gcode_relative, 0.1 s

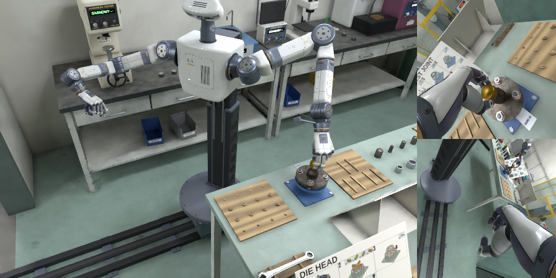R 439 -420 994, 24 9 -97, -36 93 -1, 22, tips 16 21 107, 17 72 108, 7 44 74, -10 40 66, -22 39 60. L 179 617 963, 0 0 -100, -85 -53 0, 33, tips 14 -23 124, 25 -71 125, 5 -71 125, -10 -41 57, -21 -41 52. Base. Camera 1307 775 1906, -67 -41 -61, -52 85 -1

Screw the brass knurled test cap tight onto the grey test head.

T1 G91 G1 X0.0 Y0.0 Z0.0 A0.0 B0.0 C0.0 S22.0
T2 G91 G1 X0.2 Y0.9 Z0.0 A0.2 B-0.3 C-5.6 S18.1
